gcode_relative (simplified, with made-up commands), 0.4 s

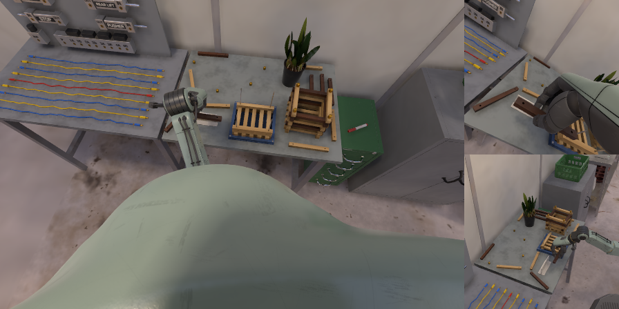R 642 38 176, 6 4 -100, 92 -39 3, 12, tips 19 38 149, 31 69 151, 8 70 150, -14 51 68. Base. Camera 91 -12 878, 43 -8 -90, -19 -98 0

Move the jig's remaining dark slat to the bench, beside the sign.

G91 G1 X0.2 Y8.7 Z-29.5 A-0.1 B0.1 C1.7 S0.3
